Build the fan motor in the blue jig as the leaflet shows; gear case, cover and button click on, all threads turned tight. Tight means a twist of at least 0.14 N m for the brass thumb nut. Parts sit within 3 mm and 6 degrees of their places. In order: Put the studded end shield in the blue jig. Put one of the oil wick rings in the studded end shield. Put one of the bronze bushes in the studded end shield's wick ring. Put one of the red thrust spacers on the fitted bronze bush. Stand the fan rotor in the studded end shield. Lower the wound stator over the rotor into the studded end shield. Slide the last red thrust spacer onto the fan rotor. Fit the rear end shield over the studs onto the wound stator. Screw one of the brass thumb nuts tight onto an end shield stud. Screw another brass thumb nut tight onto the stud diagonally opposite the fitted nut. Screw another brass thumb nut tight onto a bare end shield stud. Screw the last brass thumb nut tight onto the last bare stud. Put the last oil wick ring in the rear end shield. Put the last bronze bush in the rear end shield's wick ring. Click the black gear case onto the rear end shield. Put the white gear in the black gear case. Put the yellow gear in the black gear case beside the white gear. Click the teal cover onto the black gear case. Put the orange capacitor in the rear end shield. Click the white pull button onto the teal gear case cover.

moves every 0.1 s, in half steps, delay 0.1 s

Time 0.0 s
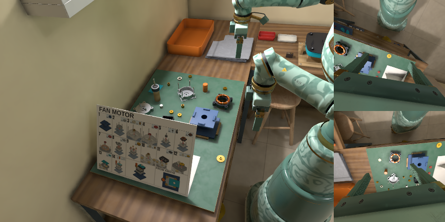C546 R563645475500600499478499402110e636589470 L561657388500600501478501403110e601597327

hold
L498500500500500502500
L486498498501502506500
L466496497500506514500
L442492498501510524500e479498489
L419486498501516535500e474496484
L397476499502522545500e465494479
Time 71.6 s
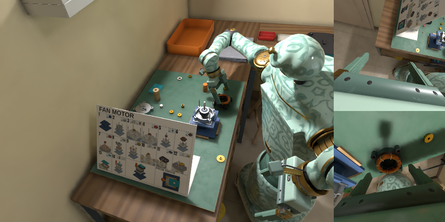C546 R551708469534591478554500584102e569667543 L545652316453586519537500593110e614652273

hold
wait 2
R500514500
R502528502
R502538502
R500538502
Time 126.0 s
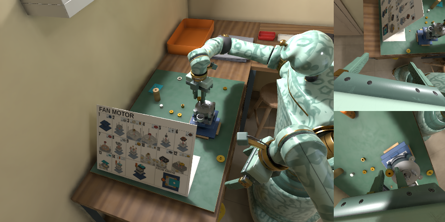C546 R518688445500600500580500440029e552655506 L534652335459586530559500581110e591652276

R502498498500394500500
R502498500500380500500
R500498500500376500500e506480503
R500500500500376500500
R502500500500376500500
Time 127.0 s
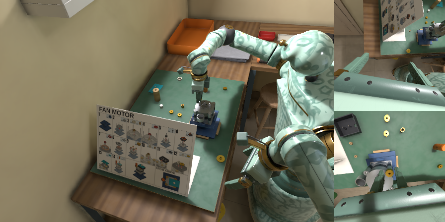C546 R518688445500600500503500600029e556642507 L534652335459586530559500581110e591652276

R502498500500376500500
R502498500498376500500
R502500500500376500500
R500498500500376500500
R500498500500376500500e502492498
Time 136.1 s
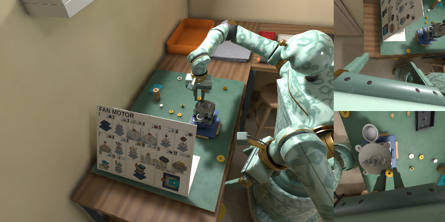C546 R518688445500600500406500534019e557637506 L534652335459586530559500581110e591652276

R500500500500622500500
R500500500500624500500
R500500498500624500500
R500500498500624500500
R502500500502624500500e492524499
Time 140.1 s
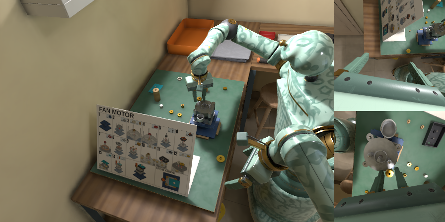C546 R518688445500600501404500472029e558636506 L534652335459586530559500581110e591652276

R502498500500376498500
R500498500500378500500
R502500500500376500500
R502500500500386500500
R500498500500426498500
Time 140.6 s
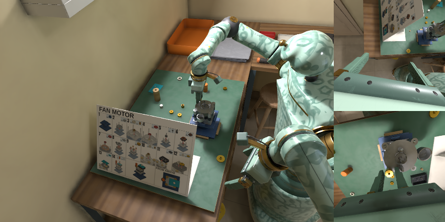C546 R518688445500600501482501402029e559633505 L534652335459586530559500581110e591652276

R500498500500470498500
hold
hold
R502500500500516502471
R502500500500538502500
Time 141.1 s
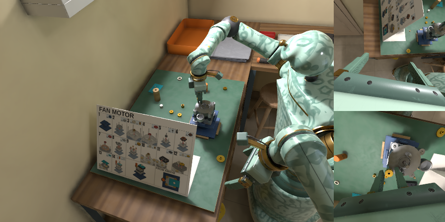C546 R518688445500600501501501400025e559632505 L534652335459586530559500581110e591652276

R502500500500572500500
R502500500500600500500
R502500500500616500500
R502500500500620500500
R502500500500620500500
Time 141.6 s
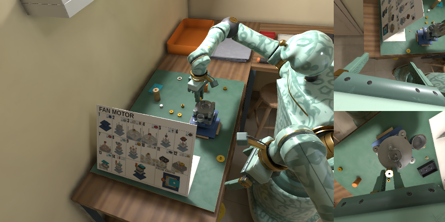C546 R518688445500600501433501426019e558634505 L534652335459586530559500581110e591652276

R502500500500620500500
R502500500500618500500
R502500500500618500500e495516503
R502500500500620500500
R502500500502620500500
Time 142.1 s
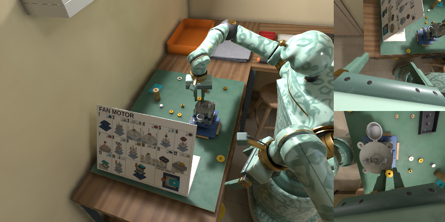C546 R518688445501600500403500524019e557637506 L534652335459586530559500581110e591652276

R502500500502620500500
R502500500502620500500
R502500500500620502500
R502500500500618502500e493524503
R502500500500618500500
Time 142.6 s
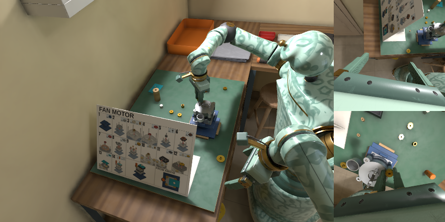C546 R518688445500600500485500599019e556641507 L534652335459586530559500581110e591652276

R502500500500620500500
R502500500500620500500
R502500500500618500500
R502500500500620500500
R502500498500610500500
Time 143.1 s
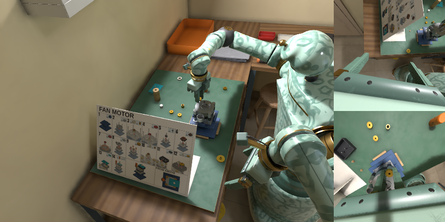C546 R518688445500600500573500569019e555645507 L534652335459586530559500581110e591652276

R502500498500570500500
R502500498500528500500
hold
hold
R500500500500532500500
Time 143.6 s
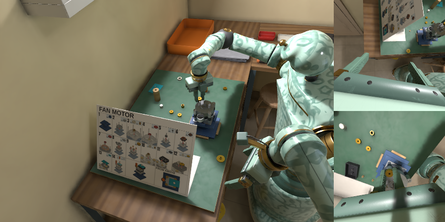C546 R518688445500600500594500533019e554648507 L534652335459586530559500581110e591652276

R500500500500558500500
R500500500500546500500
hold
hold
hold
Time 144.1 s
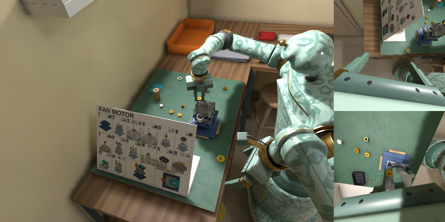C546 R518688445500600500600500506019e554649507 L534652335459586530559500581110e591652276

R500500498500502500518
hold
hold
R502498500
R502486502
R502468500
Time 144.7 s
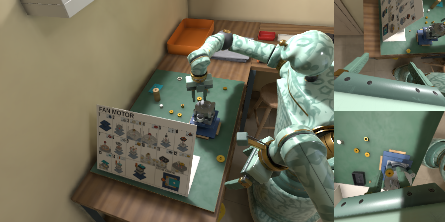C546 R518688445500600500600500505037e554649506 L534652335459586530559500581110e591652276

R502454502
R505452505
R516472518500490500500
R532500541500476500500
R547526563500452500500
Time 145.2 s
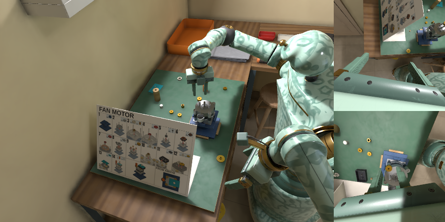C546 R520679447500600500600500508037e555643507 L534652335459586530559500581110e591652276

R556538575500426500500
R561544578500408498500
R562546576500402498500
R562548576500400498500
R559548577500402500500
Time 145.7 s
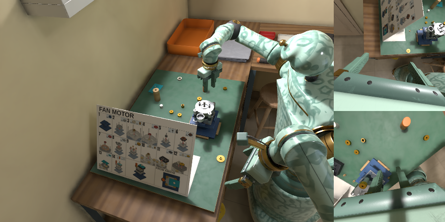C546 R533689465500600500574500567037e569648527 L534652335459586530559500581110e591652276

R559548577500402500500
R560548575500400498500
R558548573502400498500
R558552575502400500500
R556552571500412500500
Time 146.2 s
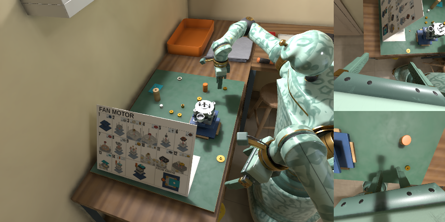C546 R550703487500600500485500599037e597656545 L534652335459586530559500581110e591652276

R550548562500436498500
R538544546500462498500
R520536527500484500500
R506522511502496500500
R502510502
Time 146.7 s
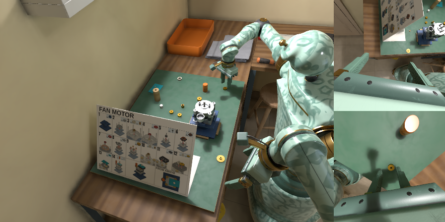C546 R559714499500600500447500585037e612661549 L535652335459586530559500581110e591652276

hold
hold
hold
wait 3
R500516502
R499532504
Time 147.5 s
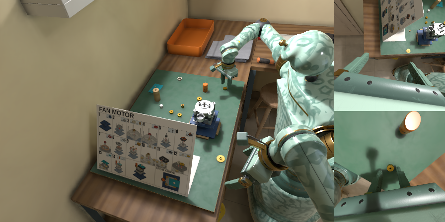C546 R559715499500600501447500585037e611661549 L534652335459586530559500581110e591652276

R499538504
R500530502
R502518500
hold
hold
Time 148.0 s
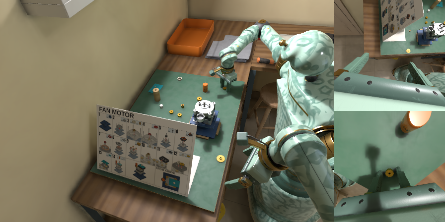C546 R559723500500600501447500585037e611663549 L534652335459586530559500581110e591652276

R500498500
R500498500498500500463
hold
hold
hold
R500498500
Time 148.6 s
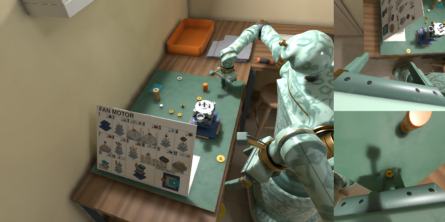C546 R559723500500600500447501585021e612663549 L534652335459586530559500581110e591652276

R498484498
R495468491502496500500
R486452470502484500500
R475442448500470500500
R466434430498444500500
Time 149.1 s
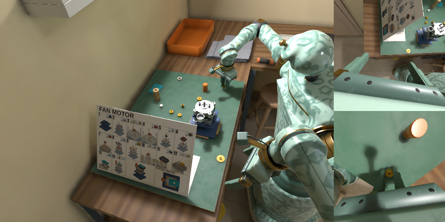C546 R556714494500600501438500579021e604660547 L535652335459586530559500581110e591652276

R461432424498420500500e412452469
R459432419500408500500
R459432419500404500500
R459434419500402500500
R459436419498404500500
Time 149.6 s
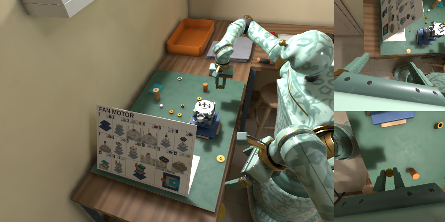C546 R545697473500600501401500510021e581646536 L534652335459586529559500581110e591652276

R459438417498404500500
R459440417498404500500
R459442417500404502500
R458444415500404502500
R458446413498404500500
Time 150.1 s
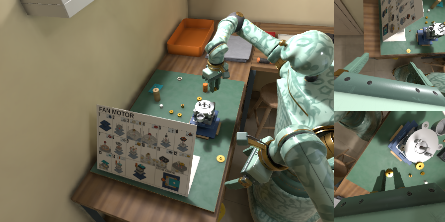C546 R535681451500600501428501431021e566633516 L534652335459586529559500581110e591652276

R456450413498404500500
R454458411500404500500
R455468409500408502500
R458490415498426502500
R464514430498450502500
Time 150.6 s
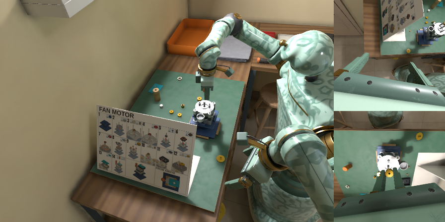C546 R523672428500600501500501400021e557625492 L534652335459586529559500581110e591652276

R478534458500472500500
R488540482500488502500
R496528497
hold
hold
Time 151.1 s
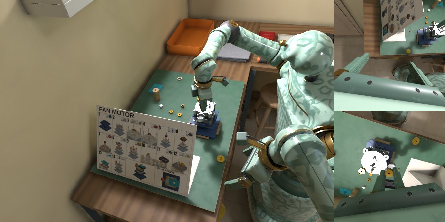C546 R520679422500600500513500401021e554629486 L534652335459586530559500581110e591652276

hold
hold
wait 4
R521498505
R539502508
R541512510
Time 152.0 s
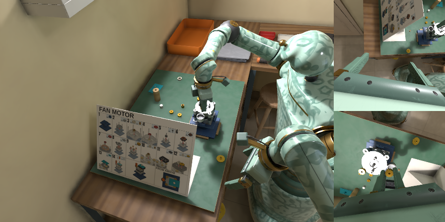C546 R521679422500600500513500401021e554628487 L534652335459586530559500581110e591652276

R531524507
R516534502
R506536501
R502526500
R502516500
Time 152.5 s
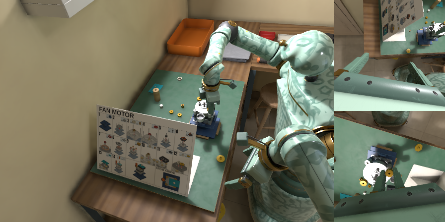C546 R528685424499600500513500401021e554632492 L534652335459586530559500581110e591652276

hold
R500504500
hold
hold
R500502500500516500500
R500502500500536500500
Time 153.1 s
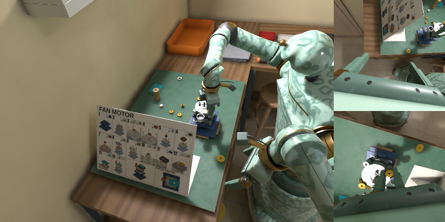C546 R528687424500600500509500400021e553633492 L535652335459586530559500581110e591652276

R500502500500570500500
R500502500500602500500
R500502502500620500500
R500502502500622500500
R500502500500622500500
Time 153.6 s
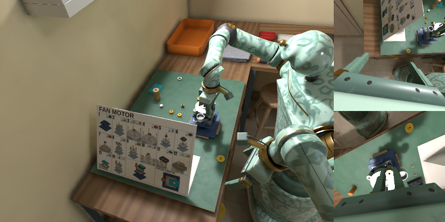C546 R528687424500600501430500428021e552634492 L535652335459586530559500581110e591652276

R500502500500620500500e492522501
R500502500500622500500
R500502500500622500500
R500502500500622500500
R500502500500624500500
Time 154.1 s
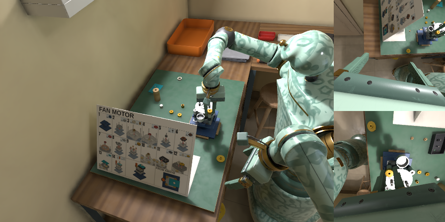C546 R528687424500600500404500527021e551639492 L534652335459586530559500581110e591652276

R502502500502622500500
R502502500502620500500
R502502500500620500500
R500502500500622500500e492530501
R502502500500624500500
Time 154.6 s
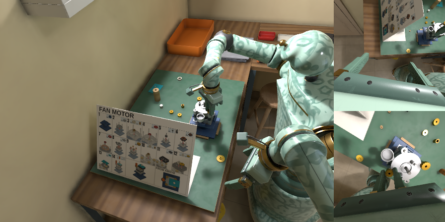C546 R528687424501600500479500598021e549643492 L534652335459586530559500581110e591652276

R500502500500622500500
R500502500500622500500
R500502500500622500500
R500502500500622500500
R500502500500622500500
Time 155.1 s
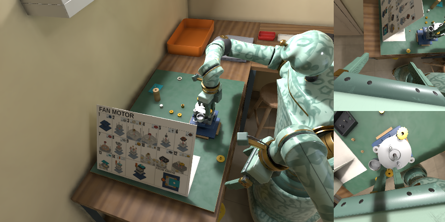C546 R528687424500600500569500572021e548648492 L534652335459586530559500581110e591652276

R500502500500622500500
R500502500500622500500e493532491
R500502500500622500500e495524493
R500502500500614500500
R500502500500574500500
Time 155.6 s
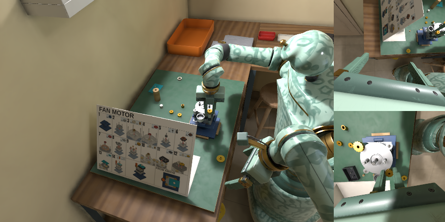C546 R528687424500600500596500474021e547654491 L535652335459586530559500581110e591652276

hold
R500502500500506500500
hold
R500502500500498500510
R500500500500480500509
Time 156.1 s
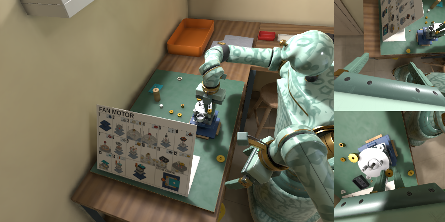C546 R528687424500600500588500453021e547656490 L535652335459586530559500581110e591652276

R502498500500458500500
R502496500502424500500
R502498500502394500500
R500498500500380500500
R500498500500378500500
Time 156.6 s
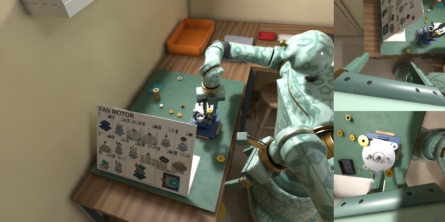C546 R528687424500600501599500513030e547652491 L534652335459586530559500581110e591652276

R502498500500378500500
R502498500500376500500
R502500500500378500500
R500500500500376500500e504484501
R500498500500378500500
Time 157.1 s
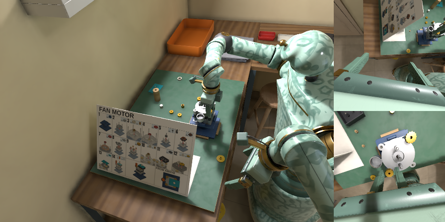C546 R528687424500600501522499598030e549644492 L534652335459586530559500581110e591652276

R500498500500378500500
R502498502500376500500
R502500500500376500500
R500500500500376500500
R500500500500378498500
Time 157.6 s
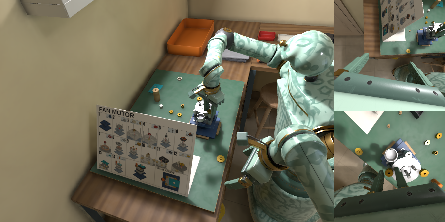C546 R528687424500600500430499571030e551640492 L534652335459586530559500581110e591652276

R502498500500378498500
R502498500500376500500
R500498500498376500500
R500498500500376500500e504492501
R502498500500376500500
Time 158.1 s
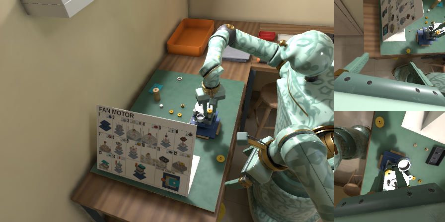C546 R527687424500600500409500459030e552635492 L534652335459586530559500581110e591652276

R502500500500376500500
R502500502500376500500
R502500500500376498500
R500498500500376498500
R500498500500386500500
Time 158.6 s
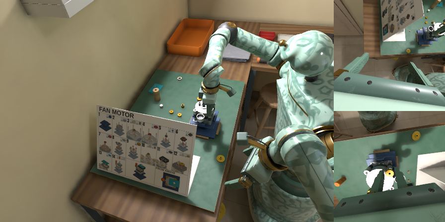C546 R528687424501600501485501401030e553633492 L534652335459586530559500581110e591652276

R500498500500428500500
R502500500500472500500
hold
R502498500500500500500
hold
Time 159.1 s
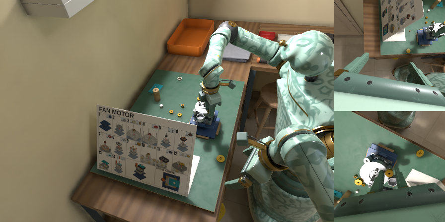C546 R528687424500600501529500404030e554631491 L534652335459586530559500581110e591652276

hold
R500500500500520500470
R500502500500544500500
R502502500500578500500
R502502500500606502500
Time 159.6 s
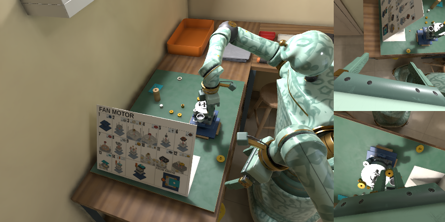C546 R528687424500600500499500400021e554632491 L534652335459586530559500581110e591652276

R502502500500620500500e492518503
R502500500500626500500
R502500500500626500500
R500500500500624500500
R500500500500622500500
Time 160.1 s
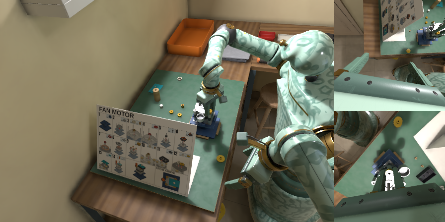C546 R528687424500600500416500446021e552634492 L534652335459586530559500581110e591652276

R500500500500622500500
R500500500500622500500
R502500500500624500500
R502500500502624500500
R500500500502624500500e492522499
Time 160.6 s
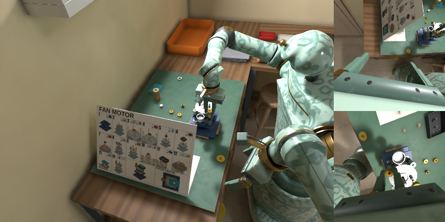C546 R528687424500600500414500550021e551638492 L534652335459586530559500581110e591652276

R500500500500626500500
R500500500500624502500
R500500500500624502500
R500500500500624500500
R500500500500622500500
